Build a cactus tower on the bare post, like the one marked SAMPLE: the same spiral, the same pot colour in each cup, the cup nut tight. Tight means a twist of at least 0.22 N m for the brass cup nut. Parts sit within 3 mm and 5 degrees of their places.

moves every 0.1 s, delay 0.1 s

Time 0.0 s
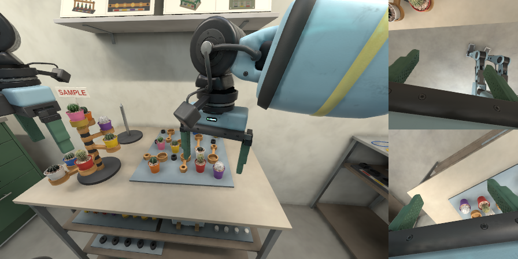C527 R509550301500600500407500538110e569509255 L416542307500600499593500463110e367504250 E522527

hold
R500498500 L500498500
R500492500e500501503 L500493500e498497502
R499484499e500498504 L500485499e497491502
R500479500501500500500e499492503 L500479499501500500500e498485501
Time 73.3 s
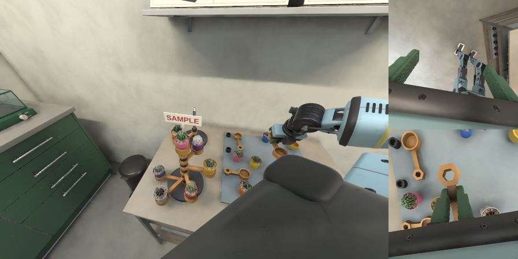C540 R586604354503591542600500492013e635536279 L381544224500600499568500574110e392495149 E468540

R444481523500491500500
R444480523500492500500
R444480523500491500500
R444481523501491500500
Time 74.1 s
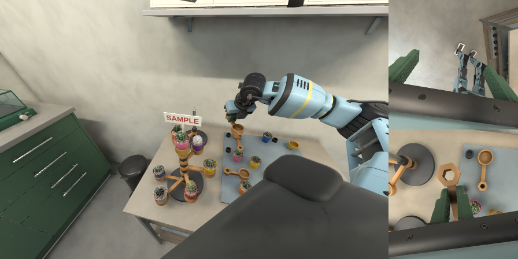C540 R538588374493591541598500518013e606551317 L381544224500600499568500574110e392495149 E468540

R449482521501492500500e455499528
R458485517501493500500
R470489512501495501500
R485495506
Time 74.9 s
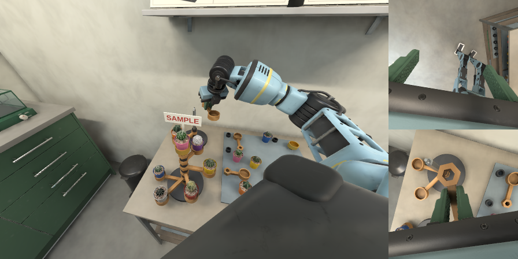C540 R515580383487590541596500530013e588551327 L381544224500600499568500574110e392495149 E468540

R490502505
R481503510
R477503512
R479503512
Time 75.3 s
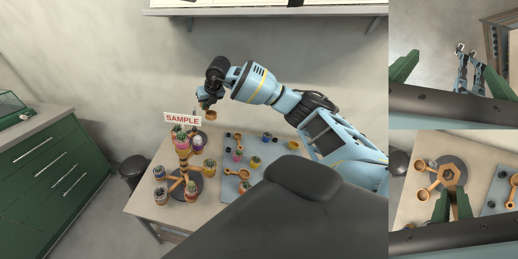C540 R511581385487591540595500530013e584551329 L381544224500600499568500574110e392495149 E468540

R482502510500500500500
R485503507
R491505505
R495507503
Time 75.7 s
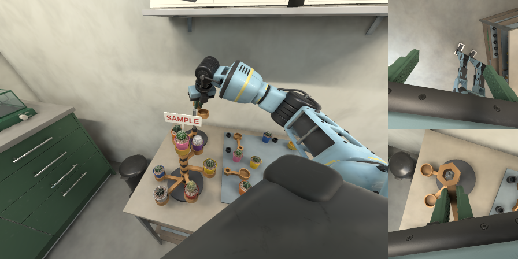C540 R503582389488591540595500530013e575552331 L381544224500600499568500574110e392495149 E468540

R498509501
R500511500
R500511500
R500510500
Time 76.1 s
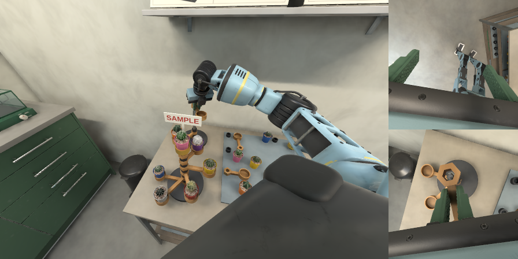C540 R502587390488591540595500530013e574554331 L381544224500600499568500574110e392495149 E468540

R500508500
R500508500
R500508500
R500508500
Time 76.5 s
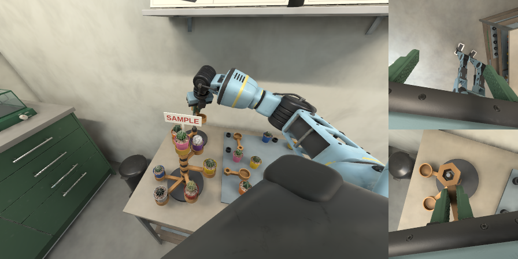C540 R502590390488591540595500530013e574555331 L381544224500600499568500574110e392495149 E468540

R501505500
hold
hold
R501512500
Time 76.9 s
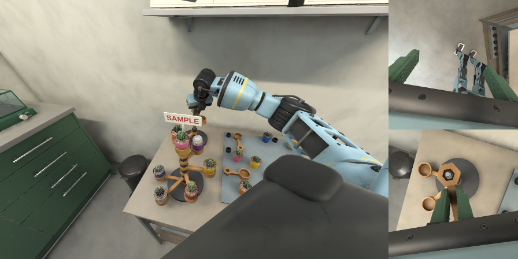C540 R502592390487591540595500530013e575556331 L381544224500600499568500574110e393495149 E468540

R500526500
R500539500
R500544500
R500545500
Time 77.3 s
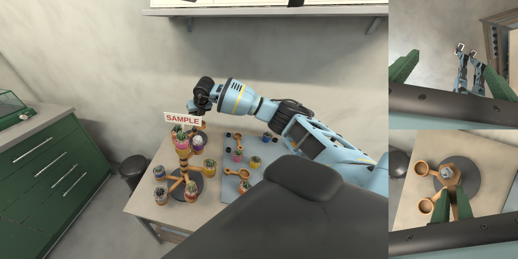C540 R502604390488591540595500530013e575562329 L381544224500600499568500574110e392495149 E468540

R500542500e499513498
R500534500
R500524500
R500512500
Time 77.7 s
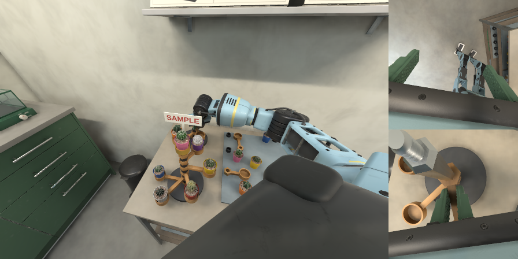C540 R502620390488591540595500530013e575566328 L381544224500600499568500574110e393495148 E468540

hold
hold
hold
R500501500500500500525
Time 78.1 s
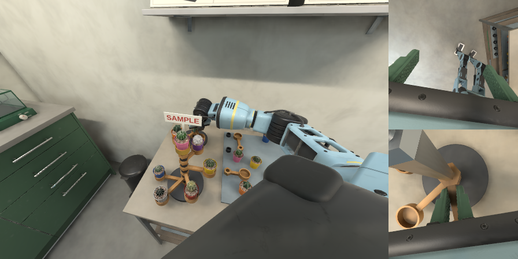C540 R502622390488591540595500530013e575567328 L381544224500600499568500574110e393495149 E468540

hold
hold
R500499500
hold
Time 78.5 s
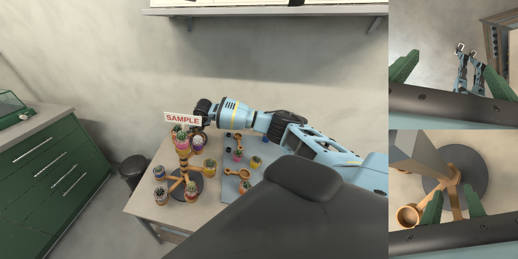C540 R502622390488591540595500530038e575567328 L381544224500600499568500574110e393495148 E468540

hold
hold
R501488496
R503475492500499500500
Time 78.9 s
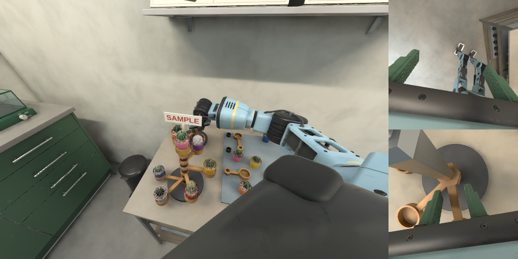C540 R502620389488591540595500530038e575566328 L381544224500600499568500574110e393495148 E468540

R508468489500494500500
R514471488500487500500
R520485490501477501500
R525499493502469501503
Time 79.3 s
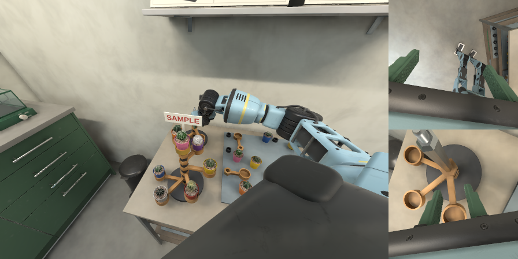C540 R506609385482590539590500543038e582562328 L381544224500600500568500574110e393495149 E468540

R527507494502465501500
R527506494501464502500
R527507494501464502500
R528507494501465503500
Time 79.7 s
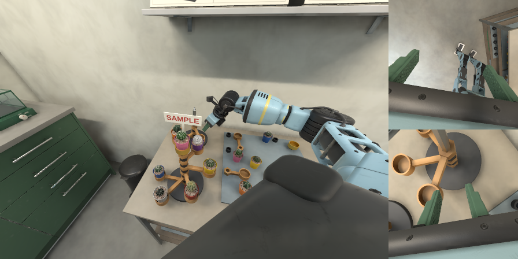C540 R519612382461589524552500585041e600560320 L381544224500600500568500574110e393495148 E468540

R528506494501465503500
R528506493501465502503
R528507492501465502500
R529507491500464503500
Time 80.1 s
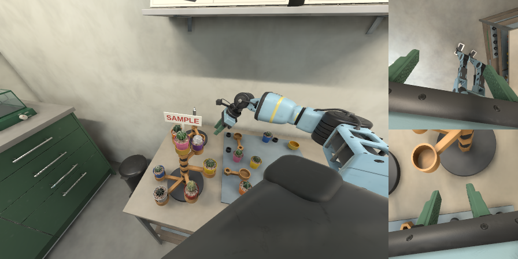C540 R532615379451587502504500600044e605560317 L381544224500600500568500574110e393495148 E468540

R530507492500464503500
R531507492500464502500
R531507492499464502500e485502509
R530506492499466502500
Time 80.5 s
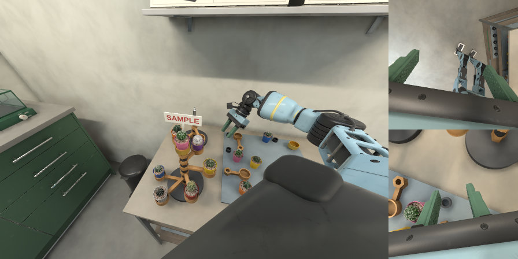C540 R543617376452585478459500591044e602561318 L381544224500600499568500574110e393495148 E468540

R526505494499472501500
R519504495499478500500
R511503497500487500500
hold
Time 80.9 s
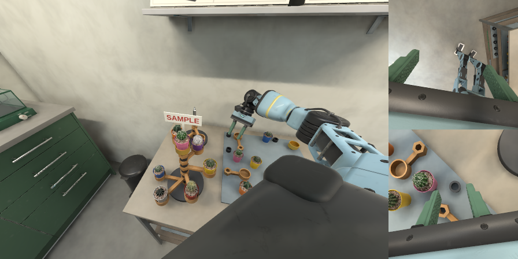C540 R553619373462584460427500568044e595562322 L381543224500600499568500574110e393495148 E468540

R501500500500499499500
hold
hold
R500501500
